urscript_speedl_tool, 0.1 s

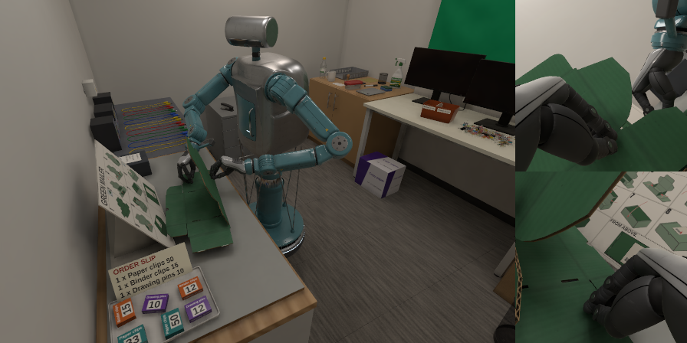R -302 662 975, 15 90 -40, -58 -25 -78, 0, tips 14 49 119, 23 46 124, 3 49 123. L -186 601 923, -76 65 -4, 65 76 2, 0, tips 14 -38 124, 21 -48 125, 5 -48 124. Base. Camera 1493, -1 54 84, 100 1 0

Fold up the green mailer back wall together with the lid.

speedl(in_tool([0.000, 0.000, 0.000, 0.00, 0.00, 0.00]), a=5) # right
rq_move(255) # right
set_thumb([0.000, 0.000, 0.000]) # right
set_index([0.000, 0.011, 0.010]) # right
set_middle([0.000, 0.000, 0.000]) # right
speedl(in_tool([0.049, 0.096, -0.105, 0.53, 0.03, 0.05]), a=5) # left
rq_move(255) # left
set_thumb([0.000, 0.000, 0.000]) # left
set_index([0.000, 0.000, 0.000]) # left
set_middle([0.000, 0.000, 0.000]) # left
set_base([0.000, 0.000, 0.00])
